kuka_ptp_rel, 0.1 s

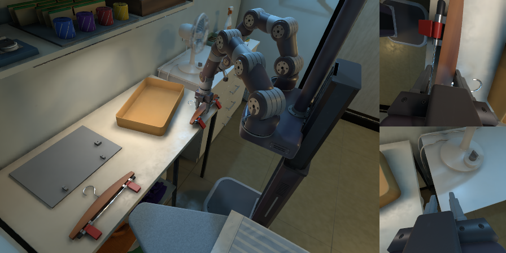R joints 18 30 48 89 0 -31 -12, 531 -341 934, 66 -21 -72, -15 -98 15, 32. L joints -36 61 6 90 3 22 123, 414 -70 863, 0 -2 -100, 100 0 0, 55. Torso joints 793. Base. Camera 0 912 1678, 33 -67 -67, -86 -51 8

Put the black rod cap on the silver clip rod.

L: PTP_REL {A1 0.55, A2 2.09, A3 -0.62, A4 -2.73, A5 -0.65, A6 1.42, A7 0.09}
L: GRIP(50.9)
